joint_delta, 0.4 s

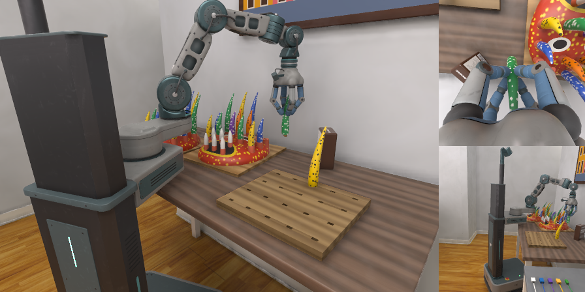R joints 15 41 23 86 1 70 -81, 452 -394 1004, 0 -1 -100, 91 40 0, 17, tips 0 -17 156, 19 0 157, 0 19 157, -17 0 157. Torso joints 587. Base. Camera -567 -506 1203, 88 34 -32, 35 -94 -3

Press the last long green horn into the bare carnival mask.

R433465493514509511585485t500521488i468500480m500470481r532500479 B500500500
